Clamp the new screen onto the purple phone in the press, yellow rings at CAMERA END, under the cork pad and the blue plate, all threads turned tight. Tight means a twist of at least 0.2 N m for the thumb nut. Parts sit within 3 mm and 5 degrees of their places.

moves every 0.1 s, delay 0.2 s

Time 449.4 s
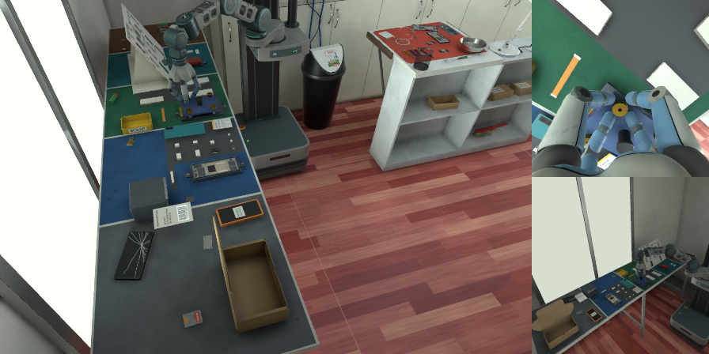C546 R412721591500600500596500528031t500474657i525500657m500525658r474500658e454642647

hold
hold
Rm500501500
Rt500504500i496500500m500495500r505500500
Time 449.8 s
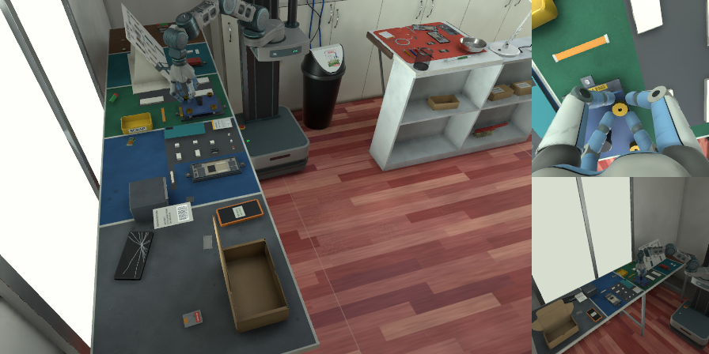C546 R412721591500600500574500567031t500474657i525500657m500525658r475500658e453642648

R500500500500501500500
R500500500500502500500i496500500m500495500r505500500
R500500500500504500500t500504500i496500500m500495500r505500500
R500500500500506500500t500499500i496500500m500495500r501500500
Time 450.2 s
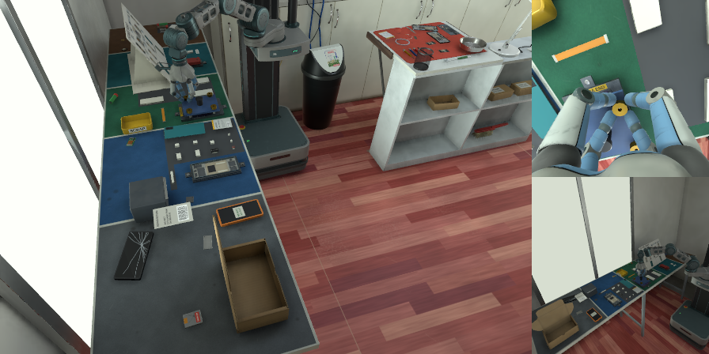C546 R412721591500600500575500566025t500478657i522500657m500521658r478500658e453642648

R500500500500511500500t500499500i498500500m500499499
R500500500500519500500t500508497i489500495m500488494r513500494
R500500499500535500500t500516492i478500487m500477486r525500486
R500500499500551500500t500516492i476500486m500475485r526500485
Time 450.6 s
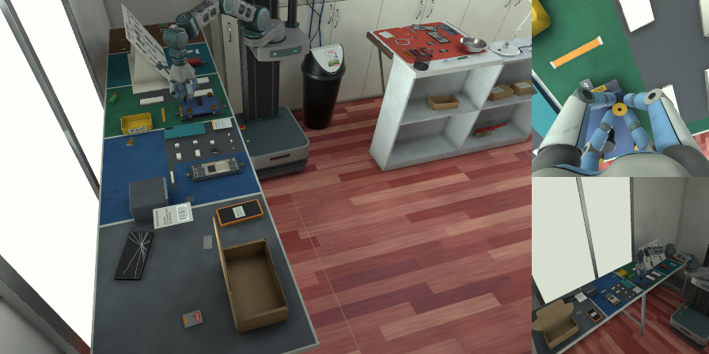C546 R412721591500600500583500556023t500477657i521500658m500520658r479500658e453642648

R500500500500559500500t500517491i474500484m500472483r528500483
R500499500500560501500t500518490i472500482m500470481r530500481
R500499500500561500500t500519490i470500481m500469480r531500480
R500499500500561500500
